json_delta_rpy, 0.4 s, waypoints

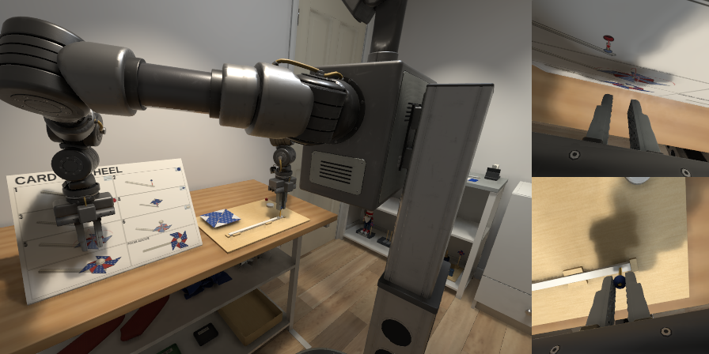R 387 -101 62, 0 0 -100, -14 -99 0, 14. L 499 517 104, 0 0 -100, -13 -99 0, 20. Base. Camera -168 638 458, 63 -72 -29, -74 -67 5

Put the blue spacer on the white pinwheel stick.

{"right": {"position": {"x": 0.0, "y": 0.1, "z": -27.6}, "rotation": {"roll": 0.1, "pitch": 0.0, "yaw": 0.0}, "grip": 0.07}, "left": {"position": {"x": 0.1, "y": 0.0, "z": 0.0}}, "base": {"forward": 0.1, "left": 0.0, "turn_left": 0.0}}
